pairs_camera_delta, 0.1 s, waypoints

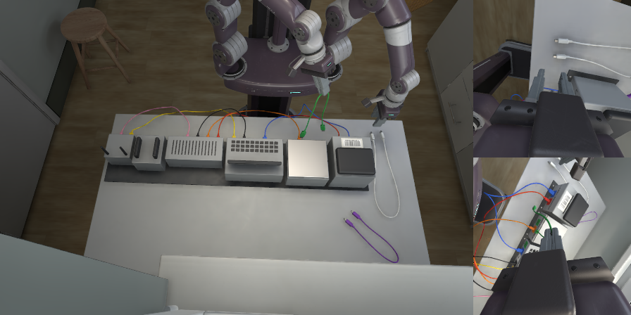R 277 -215 1019, 40 63 66, 60 37 -71, 3. L 517 -141 1183, 2 41 91, -1 91 -41, 30. Base. Camera 1139, -2 -41 -91

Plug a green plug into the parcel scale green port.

R: position x=+16 y=+0 z=-5 rotation rx=+1.5 ry=+3.4 rz=+2.3 grip=-2 | L: position x=+0 y=+0 z=+0 rotation rx=+0.5 ry=-0.1 rz=+0.2 | base forward=+0 left=+0 turn_left=+0.0
